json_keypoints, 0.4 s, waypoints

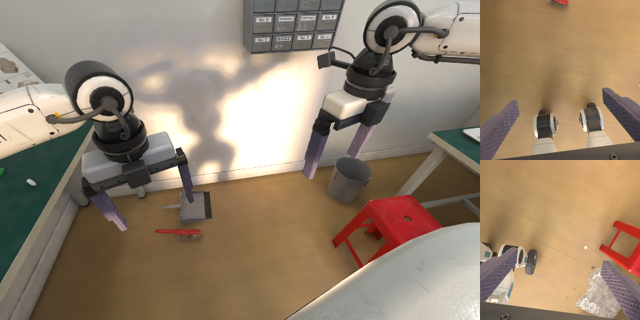R 338 -379 971, 0 0 -100, 0 -100 0, 128. L 439 -1 918, 0 0 -100, 0 -100 0, 128. Base. Head -28 43. Camera 141 -39 1290, 64 -34 -69, -47 -88 0
{"right": {"points": [337.2, -379.4, 1090.6, 337.6, -305.4, 970.6, 337.5, -453.4, 970.6]}, "left": {"points": [438.9, -0.5, 1038.2, 439.2, -74.5, 918.2, 439.1, 73.5, 918.2]}, "base": [0.0, 0.0, 0.000], "head": [-0.492, 0.759]}

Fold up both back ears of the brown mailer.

{"right": {"points": [338.1, -379.4, 1090.3, 338.2, -305.4, 970.3, 338.1, -453.4, 970.3]}, "left": {"points": [440.0, -0.6, 1037.5, 440.0, -74.6, 917.5, 439.9, 73.4, 917.5]}, "base": [107.9, -0.1, -0.001]}
